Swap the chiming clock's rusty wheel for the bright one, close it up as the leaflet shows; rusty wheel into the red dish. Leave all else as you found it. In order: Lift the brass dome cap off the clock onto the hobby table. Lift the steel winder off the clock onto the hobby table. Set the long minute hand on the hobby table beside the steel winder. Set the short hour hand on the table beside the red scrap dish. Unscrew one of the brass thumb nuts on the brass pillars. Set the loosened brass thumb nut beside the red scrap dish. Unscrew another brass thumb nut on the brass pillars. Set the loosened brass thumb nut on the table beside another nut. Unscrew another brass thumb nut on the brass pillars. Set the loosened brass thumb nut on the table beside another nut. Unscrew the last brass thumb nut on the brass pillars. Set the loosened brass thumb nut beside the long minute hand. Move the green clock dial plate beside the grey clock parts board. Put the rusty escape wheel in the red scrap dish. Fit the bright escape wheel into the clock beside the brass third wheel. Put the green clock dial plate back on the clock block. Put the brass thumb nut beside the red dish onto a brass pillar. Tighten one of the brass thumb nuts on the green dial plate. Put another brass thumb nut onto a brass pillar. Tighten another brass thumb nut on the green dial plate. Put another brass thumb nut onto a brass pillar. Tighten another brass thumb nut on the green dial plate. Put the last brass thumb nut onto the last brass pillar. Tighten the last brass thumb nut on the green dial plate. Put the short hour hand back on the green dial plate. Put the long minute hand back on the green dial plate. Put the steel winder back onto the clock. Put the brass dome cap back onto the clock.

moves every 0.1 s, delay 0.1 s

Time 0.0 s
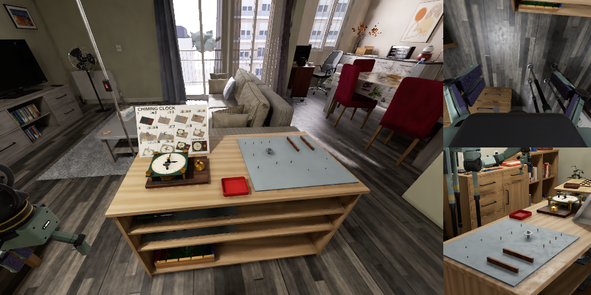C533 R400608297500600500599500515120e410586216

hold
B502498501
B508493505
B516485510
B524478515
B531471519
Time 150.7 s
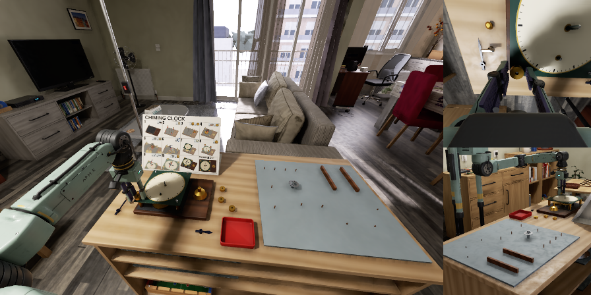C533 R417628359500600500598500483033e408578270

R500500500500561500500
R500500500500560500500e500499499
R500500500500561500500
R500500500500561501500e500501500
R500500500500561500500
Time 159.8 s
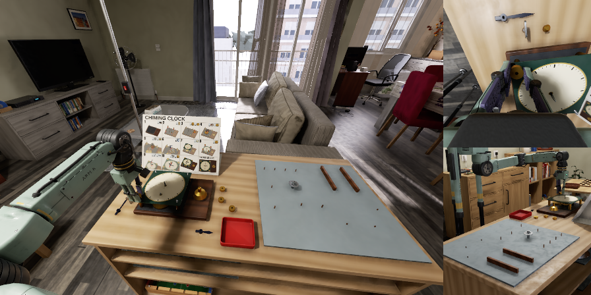C533 R417628359500600500523500597024e408576270

R500500500500444500500
R500499500500443500500e500496498
R500499500500443500500
R500498500500446500500e500495498
R500499500500466500500
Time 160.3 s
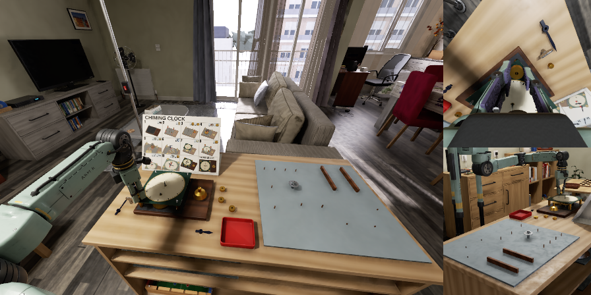C534 R417627359500600500429500571024e408575270

R500499500500487500500
hold
hold
R500489500
R497479497
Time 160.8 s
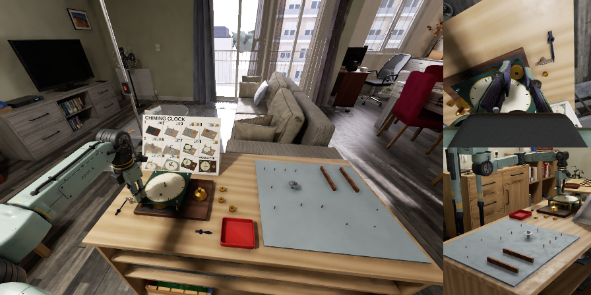C533 R417627359500600500411500546024e408575270

R483480487500502500500e498490486
R467492476500504500500e495496475
R456510470500505499500e494505469
R454527468500506500500
R459539471500506500500
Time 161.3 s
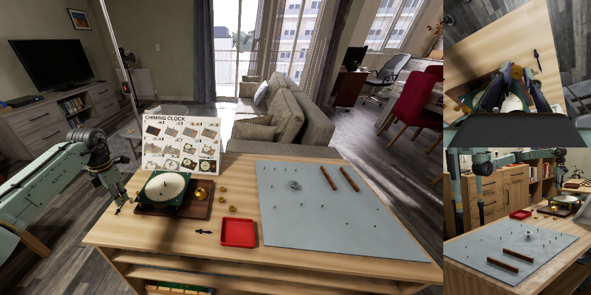C533 R402623350501600500414501551024e407571262

R465544476500506501500
R477541484500504501500e498518485
R488534491500503501500
R496523496
R499516499500501500514
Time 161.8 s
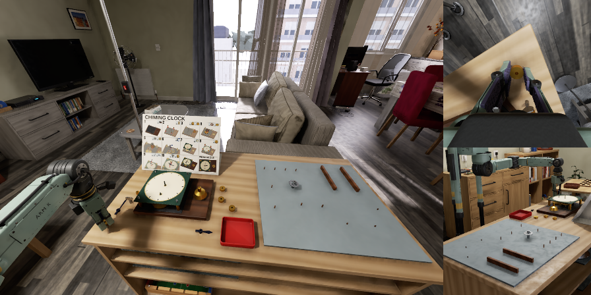C534 R389643340500600500419500558024e405582252

R500509501500500500500
hold
hold
hold
hold
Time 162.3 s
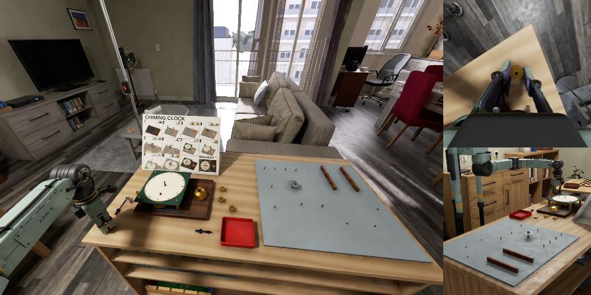C533 R389646340500600500419500558024e405584252

hold
hold
R500498500
R500490500
R500479500
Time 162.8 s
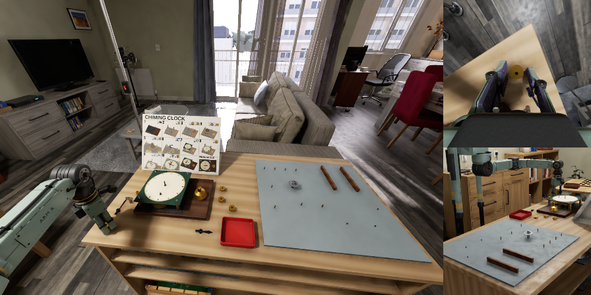C534 R389646340500600500419500558038e405584251

R500465500
R500456500e501475501
R500451500
R500453500
R500462500
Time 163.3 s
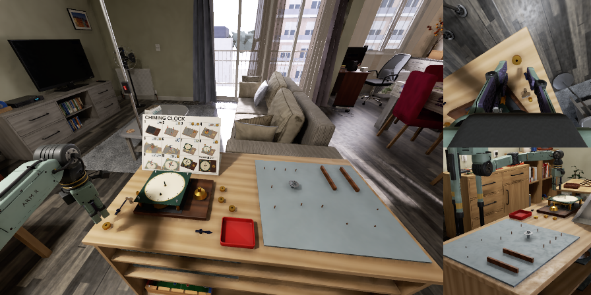C533 R389626340500600500419500558038e405575252

R500473500
R500488500
R500496500
hold
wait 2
R498501500499502502500
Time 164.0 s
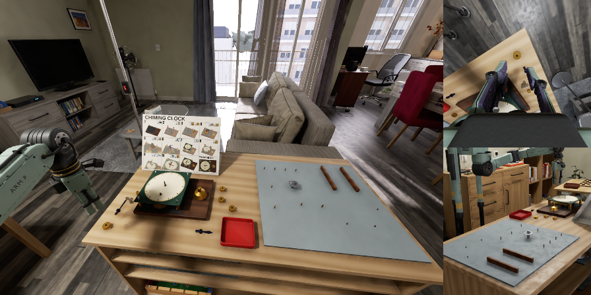C533 R389616340500600500419500558038e406570253

R495503500498504505500
R492504500497507509500
R488504500496511514500
R484502500495515518500
R481501501493518521500
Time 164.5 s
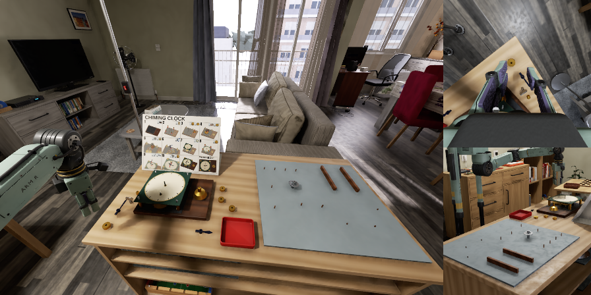C534 R386618340488599497425493566038e406569254

R479498504491521524500
R479493506489523526500e503488506
R480488509487526529500e503489507
R483483514486529530500e503489505
R487478520484532532500e504487507
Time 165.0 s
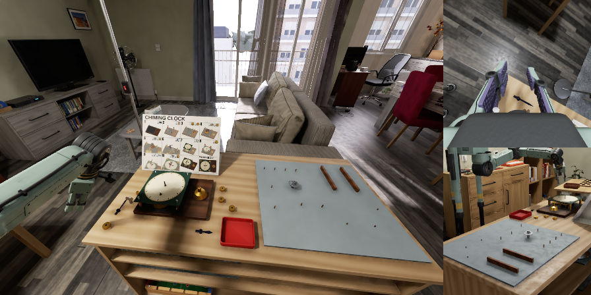C534 R376615343445583494463482591038e407563256

R495474526482533533500e504488507
R506472535480536534500e504488508
R519472542480537534500e504489508
R531473546480538534500e505489508
R545475548479539535500e505490509
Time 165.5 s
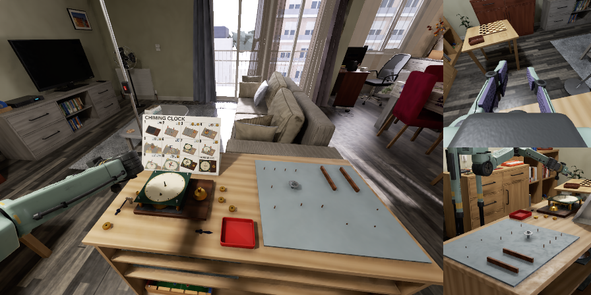C533 R377601361410535526533517593038e410557260

R556479546479538535500e505491509
R570484546480539536500e504493509
R582491544481538535500e504496512
R595498542482539534500e504498514
R603503536484540534500e504500515
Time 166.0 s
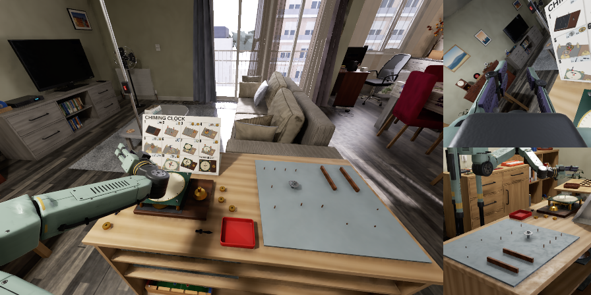C533 R413592384435502576552574543038e412552265

R603508526487539532500e503502513
R599510515490535530500e502503512
R590511506493531527500e502504512
R574510499496526523500e502503509
R557509496498521518500e501502506
